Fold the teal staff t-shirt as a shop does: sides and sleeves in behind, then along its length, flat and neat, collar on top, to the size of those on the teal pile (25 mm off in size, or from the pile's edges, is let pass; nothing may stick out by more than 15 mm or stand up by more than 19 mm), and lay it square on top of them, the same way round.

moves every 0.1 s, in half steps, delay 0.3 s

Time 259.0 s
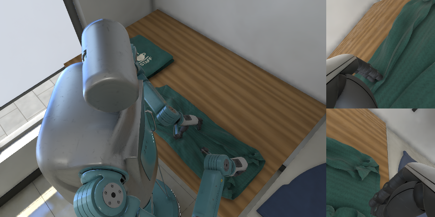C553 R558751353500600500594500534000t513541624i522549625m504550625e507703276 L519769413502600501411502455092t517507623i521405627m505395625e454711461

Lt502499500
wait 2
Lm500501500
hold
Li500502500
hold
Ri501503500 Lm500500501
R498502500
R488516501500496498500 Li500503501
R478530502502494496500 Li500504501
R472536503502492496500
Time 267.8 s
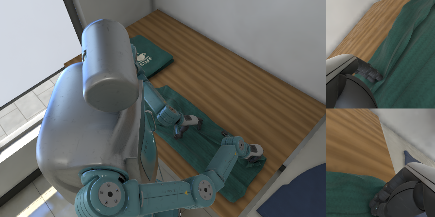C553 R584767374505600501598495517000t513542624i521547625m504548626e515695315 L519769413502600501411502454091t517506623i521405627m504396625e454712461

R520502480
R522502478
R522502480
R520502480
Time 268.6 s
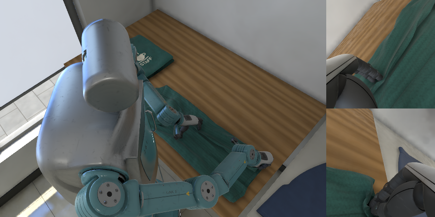C553 R592768366505600501598495517000t513542624i521547625m504548626e517693314 L519769413502600501411502454091t517506623i521405627m504396625e454712461

R518498482 Lm500499499
R511486491
R502472498
R498462500e514492458 Lm500499500
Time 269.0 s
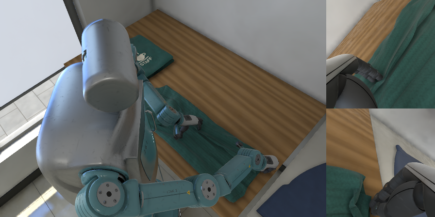C553 R596768361505600501598495517000t513542624i521547625m504548626e518691315 L519769413502600501411502454091t517506623i521405627m504396625e454712461

R496462500e516484462
R496464502500500500500t503502500i500502501m500502500e515484468
R492466503e511488473
R480474502500496502500m500501499
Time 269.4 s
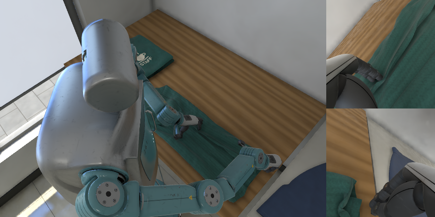C553 R596760361505600501598495517000t513542624i521548625m504548626e520690308 L519769413502600501411502454091t517506623i521405627m504395625e454712461

R466484501500494502500 Lm500499501
R456492500498492502500t502502499
R454494500498492502500 Li501501500m500500501
R456492500500492504500
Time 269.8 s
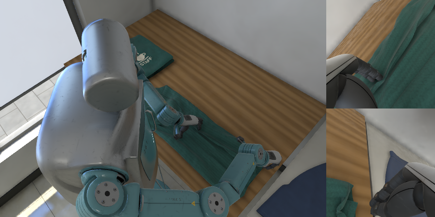C553 R592755362505600501598495519000t513542625i521550625m504551626e522689301 L519769413502600501411502454091t517506623i521405627m504395625e454712461

R456494500500492504500
R456494500498492504500t502503499i501500499
R454494500498492502500 Lm500499499
R456492500500492502500 Li500502500
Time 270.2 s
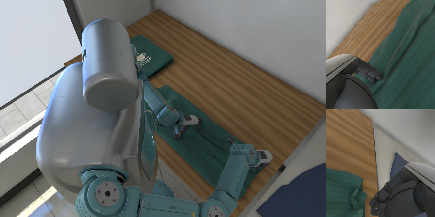C553 R582754362503600501597497525000t513542624i521550625m504551626e521691293 L519769413502600501411502454091t517506623i521405626m504396626e454712461

R456492500500492502500t501501499i500502500
R456492500498492504500e500496478 Lt500499500i500503501
R458494500498492504500
R474496501t501503499m500499499 Li500504501
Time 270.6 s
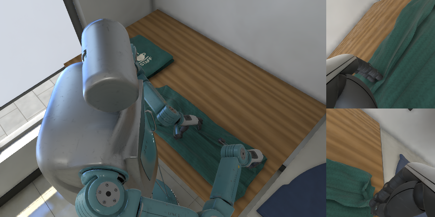C553 R572752361502600501595498531000t513541624i522548625m504551625e519692287 L519769413502600501411502454091t517506623i521405626m504395625e454712461

Rt502504499i501502500m500498499
Lm499500500
R500500502
Rt501503499
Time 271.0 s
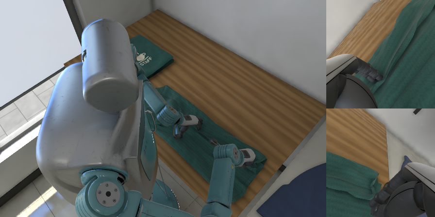C553 R567751361500600500594500534000t513541624i522548625m504550625e519692285 L519769413502600501411502454091t517506623i521405627m504395625e454712461

Rm500499500 Lm500500501
hold
hold
hold
Ri501503500
hold
Rt501502499
hold
Lm500500499
Rt501503499m500499499
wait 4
Li500503500
hold
hold
Li500503501m501500501
hold
Li500504501
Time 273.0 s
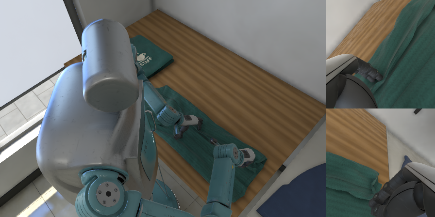C553 R567751362500600500594500534000t513541623i522548625m504550625e519692285 L519769413502600501411502454091t517506623i521406627m504396625e454712461

hold
hold
hold
Lm500499500
Li499502500
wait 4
Lm500499499
Li500503501
hold
hold
hold
R511508509500504498500
R520516520502508498500 Li501502500m499500500
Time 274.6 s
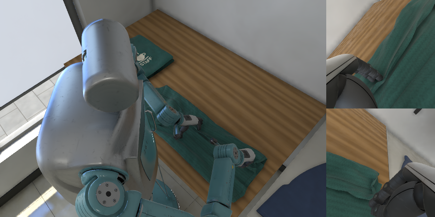C553 R567751362500600500594500534000t513541623i522548625m504550625e519691285 L519769413502600501411502455091t517506623i520406627m504395625e454712461

R525520526502508496500 Li501501500m499500501
R525520526502508496500
R526518524502510496500
R526518524502510496500 Li500501500
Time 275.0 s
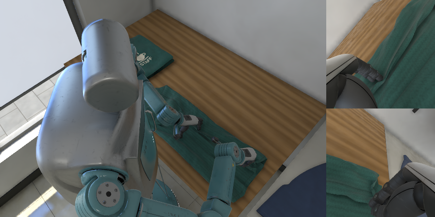C553 R570754365501600501595498530000t513541623i522548625m504550625e519693290 L519769413502600501411502454091t517506623i521406627m504395625e454712461

R526520524500510496500 Lm500501500
R524520524500510496500
R524520524502510496500
R522520524502508496500
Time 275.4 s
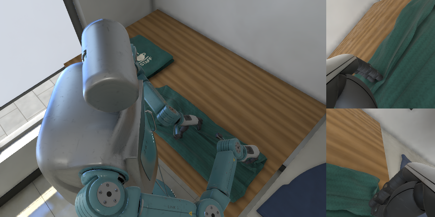C553 R576758370504600501597496523000t513541623i522548625m504550625e518694299 L519769413502600501411502454091t517506623i521406627m504395626e454712461

R515520515500506496500
R507522505
R504524498
R502522498
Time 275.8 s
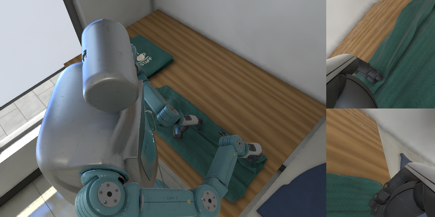C553 R580762374507600501598493517000t513541623i522548625m504550625e517695308 L519769413502600501411502455091t517506623i521406627m504395625e454712461

R502522498
R502522498
R509514491 Li501502500
R517506484t501505498i500500499m500494499
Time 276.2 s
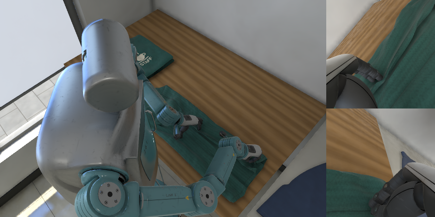C553 R581767373507600501598493517000t513541623i522548625m504550625e515696311 L519769413502600501411502454091t517506623i521406627m504395625e454712461

R522500478t502510497i499496498m501493499 Lm501501500
R520500478t502512496i499495497m501493498 Li500503501
R520500480t503513496
R520502480i499496498 Li500504501
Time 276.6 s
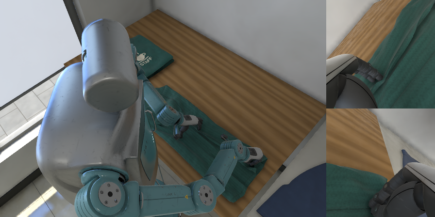C553 R583768371507600501598493517000t513541623i522546624m504548625e515696311 L519769413502600501411502454091t517506623i521406626m504395625e454712461

R520502480
R520502478t503513496 Lm500501500
R520502478
R520502478t503514496i498495498
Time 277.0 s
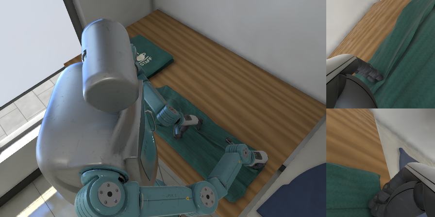C553 R587768367507600501598493517000t513541624i522545624m505547626e516695309 L519769413502600501411503454090t517506623i521406627m505396625e454712461

R522502478 Li499503500
R520500476500500500500 Lm499500500
R509486485e510490477 Li499502500
R495472492e513490465
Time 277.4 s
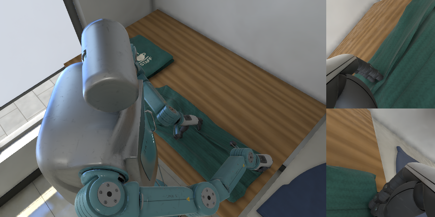C553 R591768363507600501598493517000t513541624i521546624m505547625e517694309 L519769413502600501411503455090t517506623i521406627m505396625e454712461

R488462501 Li499503501
R488460501
R488460501
R486464499t503501500i500503501m500502499 Lm500499500
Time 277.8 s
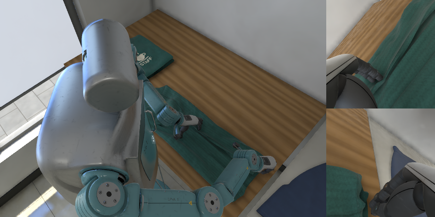C553 R591762361507600501598493517000t512542624i521547625m504548626e519692303 L519769413502600501411502455090t517506623i521406627m504396625e454712461

R472474499500498502500 L500502500
R457486496t503503499i500501500m500501499 L500496502i500502500
R449494495498496504500t503506499i500498499m500499499 L502490502i500501500
R447494495t502504499i500499499e495502464 L504486502t500501500
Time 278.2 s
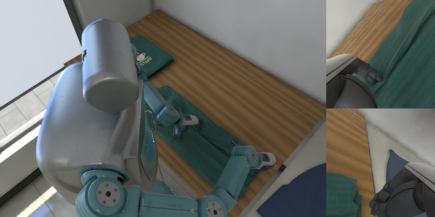C553 R588756360507600501598493518000t513542624i521550625m504550626e520691296 L519769413502600501411502455090t517506623i520407627m504396625e454712461

R447494495498496504500t502503499i500501500 L506482501t499504501i500497500
R449494493t502502499 L508480501t498504501i501490498
R449494493500496504500i501502500 L508478499i501489498e513496505
R449494495500496504500 L506478499t499501500
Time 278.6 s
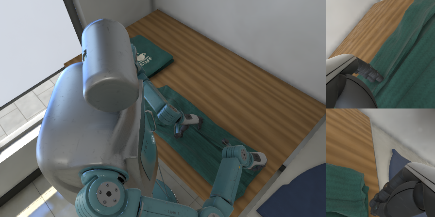C553 R576754359505600501598495520000t513542624i521548625m504551625e519693289 L520766413502600501411502455093t516509623i520406627m504395625e454711461

R447494495 L506478501
R447494495498496504500 L506480501
R449494493t501502499 L506482501
R449494495498496504500e494502480 L506482499
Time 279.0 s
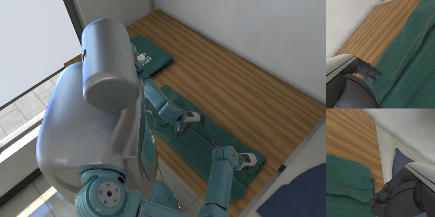C553 R566753358503600501597497522000t513541624i522548625m504550625e517694283 L522762413502600501411502455096t515510624i521396625m504395625e456711462

R447494495e494502480 L506484499
R451494495500496502500t501503499 L504488500
R470498497500498502500 L502494500
hold
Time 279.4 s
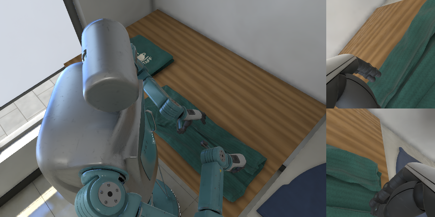C553 R554751357501600500597499525000t513541624i522548625m504550625e515695279 L523758413502600501411502455096t515511624i521396625m504395625e458711462

hold
R500500500
hold
hold
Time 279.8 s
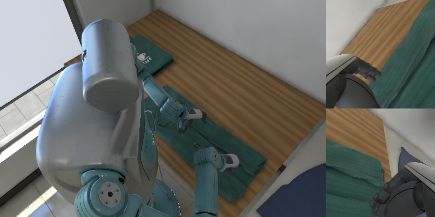C553 R551751356500600500597500526000t513541624i522548625m504550625e514696277 L523757413502600501411502455096t515511624i521396625m504395625e458711462

hold
Rt501502499
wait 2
Rt501503498i501502500
R496500502500498500500i501503500 L502500502500504500500
R491500509500492500500t501503499 L506500503500508500500
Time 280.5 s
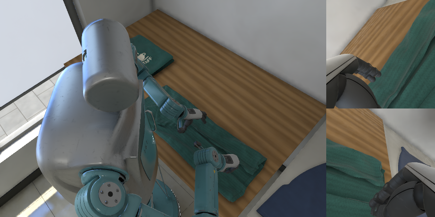C553 R551751356500600500597500526000t513541623i522548625m504550625e514696277 L523757413502600501411502455096t515511624i521396625m504395625e458711462

R483500514500488500500 L511500507500514500500
R479500516500486500500 L511500509500518500500
R476500518500484500500 L513500509500520500500
R474502521500482500500 L513500509500522500500
R472502521500482500500 L515500511500524500500
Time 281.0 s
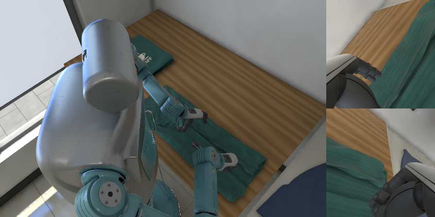C553 R549751358500600500595500531000t513541623i522548625m504550625e514696278 L524757414502600501408502461096t515511624i521396625m504395625e459708466

R470502523500480500500 L515500513500526500500
R468504525500478502500 L517500512500528500500
R466504525500478502500 L517500512500528500500
R466504525500476500500t500503499e507496509 L517500514500530500500
